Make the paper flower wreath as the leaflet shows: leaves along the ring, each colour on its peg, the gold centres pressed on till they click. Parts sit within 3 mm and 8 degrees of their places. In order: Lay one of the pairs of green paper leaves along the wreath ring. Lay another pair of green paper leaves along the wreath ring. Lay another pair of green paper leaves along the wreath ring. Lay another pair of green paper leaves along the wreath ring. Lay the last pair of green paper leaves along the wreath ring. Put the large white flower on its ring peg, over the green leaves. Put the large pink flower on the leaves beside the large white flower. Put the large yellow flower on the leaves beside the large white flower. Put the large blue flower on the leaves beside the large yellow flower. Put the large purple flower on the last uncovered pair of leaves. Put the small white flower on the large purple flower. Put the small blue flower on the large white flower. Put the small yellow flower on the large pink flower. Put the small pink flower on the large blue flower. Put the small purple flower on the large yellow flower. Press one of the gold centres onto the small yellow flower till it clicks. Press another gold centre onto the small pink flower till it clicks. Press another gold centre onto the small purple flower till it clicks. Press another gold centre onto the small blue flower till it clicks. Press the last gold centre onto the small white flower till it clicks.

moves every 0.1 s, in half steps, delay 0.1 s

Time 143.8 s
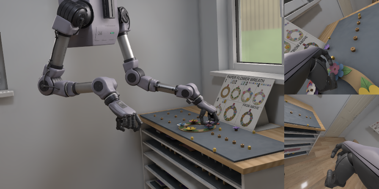C509 R481593587500600500585500448023t515521609i523573610m505543574r489540566l473537559e391544641 L585623698500600499407500536011t515473608i522436609m505457568r489459561l473462555e488551725

Lt500499500i500501500
Lt500501500i500499500
hold
Lt500501500i500498500
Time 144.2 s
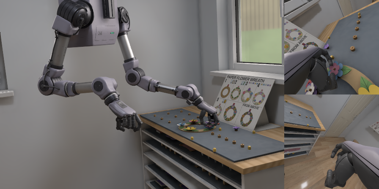C509 R481593587500600500585500448023t515521609i523573610m505543574r489540566l473537559e391544641 L585624698500600499407500536012t515473608i523435609m505457568r489459561l473462555e488551725

Lt500503500i500496500m500500502r500500502l500500501
Lt500505500i500494500m500500504r500501503l500500503
Lm500500504r500501504
Lm500500503l500501503
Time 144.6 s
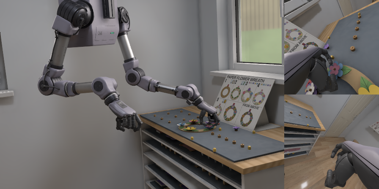C509 R481593587500600500585500448023t515521609i523573610m505543574r489540566l473537559e391544641 L585624698500600500407500536019t515478608i523430609m505457572r489460564l473462558e488551725

Lr500500502
Lm500500501
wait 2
L500482500
L497462502t500502500i500498500
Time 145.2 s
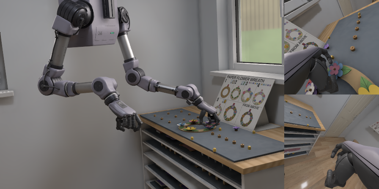C509 R481593587500600500585500448023t515521609i523573610m505543574r489540566l473537559e391544641 L585622698500600499407500536020t515478608i523429609m505457574r489460566l473463559e488551725

L482438508
L465424515500498500500
L445436525500496500500i500499500
L433460532501494502500
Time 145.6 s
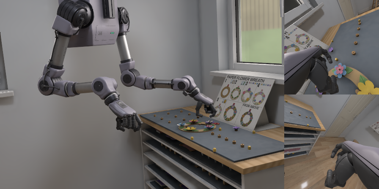C509 R481593587500600501585500448023t515521609i523573610m505543574r489540566l473537559e391544641 L578609702501600500406501535023t515480608i523427609m505457574r489460566l473463559e478553730

L421472536501494502500
L418472538500494500500
L416472539500494500500
L418472538501494502500
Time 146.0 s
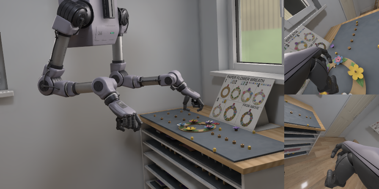C509 R481593587500600501585500448023t515521609i523573610m505543574r489540566l473537559e391544641 L561602709501600500405501530023t515480608i523427609m505457574r489460566l473463559e460552737

L418470538499494503500
L420472537498494501500
L426474536500496500500
L436478530501496502500
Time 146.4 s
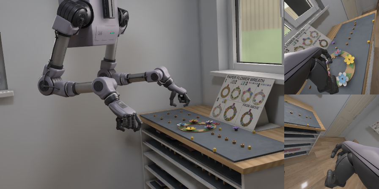C509 R481593587500600501585500448023t515521609i523573610m505543574r489540566l473537559e391544641 L544596717501600500404501526023t515480608i523427609m505457574r489460566l473463559e442547745

L458486519
L475492509
L490496503
L497500502
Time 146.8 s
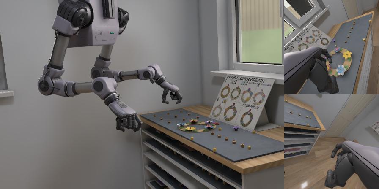C509 R481593587500600500585500448023t515521609i523573610m505543574r489540566l473537559e391544641 L537594720500600500403500525023t515480608i523427609m505457574r489460566l473463559e436544747

hold
hold
hold
B500499504
B501499511
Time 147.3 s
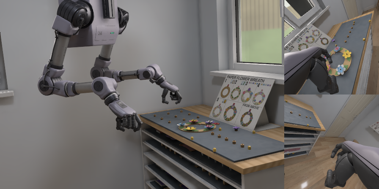C509 R481593587500600500585500448023t515521609i523573610m505543574r489540566l473537559e391544641 L537594720500600500403500525023t515480608i523427609m505457574r489460566l473463559e436544747

B501498519
B501497527
B502496535
B503495543
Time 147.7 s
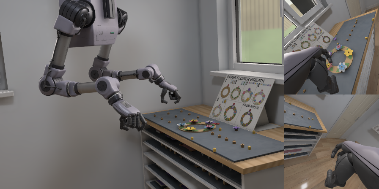C509 R487593589500600500588500453023t515521609i523573610m505543574r489540566l473537559e394544636 L535594726500600500402500519023t515480608i523427609m505457574r489460566l473463559e431544746

B503495550
B503494555
L500500500 B503493560
B504493567
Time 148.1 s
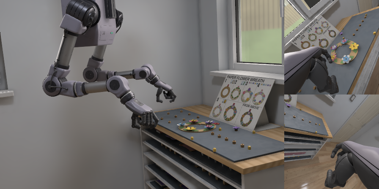C509 R501593595500600500595500467023t515521609i523573610m505543574r489540566l473537559e403544626 L528594737500600500400500504023t515480608i523427609m505457574r489460566l473463559e422544741

B504492571
B504492574
B505492578
B505491580
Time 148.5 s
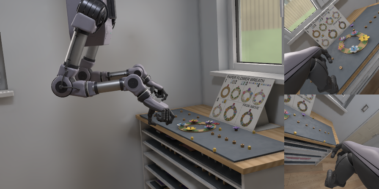C509 R519593606500600500599500489023t515521609i523573610m505543574r489540566l473537559e417544616 L515594751500600500402500482023t515480608i523427609m505457574r489460566l473463559e410544732

B505491584
B505491584
B505491585
B505491583
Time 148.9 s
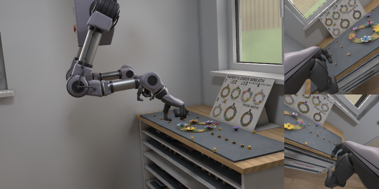C509 R537593624500600500599500514023t515521609i523573610m505543574r489540566l473537559e436544608 L496594763500600500409500458023t515480608i523427609m505457574r489460566l473463559e399544718

B505491582
B505491579
B505492577
B504492574
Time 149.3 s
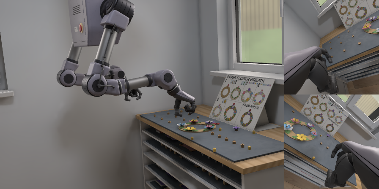C509 R549593645500600500593500537023t515521609i523573610m505543574r489540566l473537559e454544606 L476594770500600500422500437023t515480608i523427609m505457574r489460566l473463559e393544704

B504492569
B504493565
B503494559
B503494553
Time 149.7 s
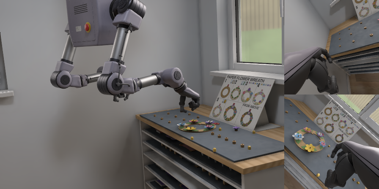C509 R555593665500600500583500556023t515521609i523573610m505543574r489540566l473537559e470544607 L458594772500600500436500423023t515480608i523427609m505457574r489460566l473463559e390544691

B503495547
B502496539
B502496533
B501497525
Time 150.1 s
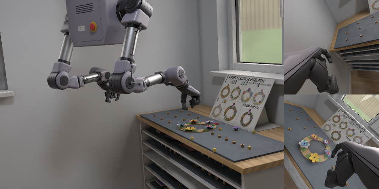C509 R557593679500600500575500566023t515521609i523573610m505543574r489540566l473537559e479544609 L446594772500600500447500415023t515480608i523427609m505457574r489460566l473463559e390544682

B501498517
B500499509
hold
hold
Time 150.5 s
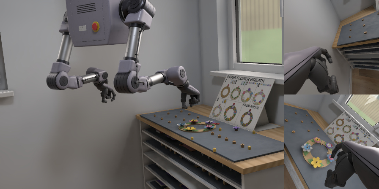C509 R557593683500600500572500569023t515521609i523573610m505543574r489540566l473537559e482544609 L442594771500600500451500413023t515480608i523427609m505457574r489460566l473463559e390544680

hold
hold
R519506501
R541514499
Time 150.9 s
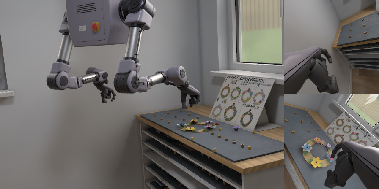C509 R558594683499600500572500569023t515521609i523573610m505543574r489540566l473537559e484544609 L442594771500600500451500413023t515480608i523427609m505457574r489460566l473463559e390544680

R564520498499498498500
R577528497
R584530498500498500500
R589530498500498500500
